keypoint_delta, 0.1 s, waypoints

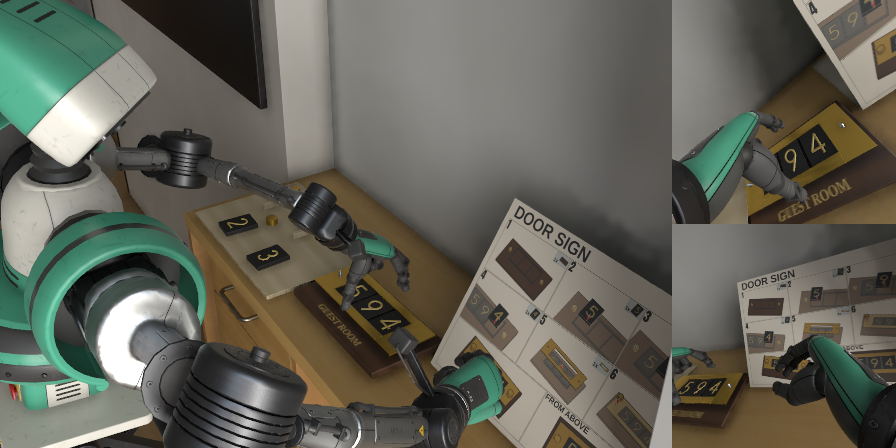R 135 771 857, -16 59 79, 93 -16 32, 13, tips 15 33 125, 24 61 125, 6 61 125, -10 40 66, -21 39 60. L 35 825 1119, -2 100 2, -87 -1 -49, 96, tips 15 10 123, 24 -104 125, 6 -106 125, -10 -40 66, -21 -39 61. Base. Camera 1701, -2 52 85, 100 4 0

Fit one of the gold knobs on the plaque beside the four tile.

R499500499505498502497500499t500500500i500500500m500500501r500501500l500500500 L480500549526500516474500488t500480501i500518501m500516500r500500500l500499498 B500500500
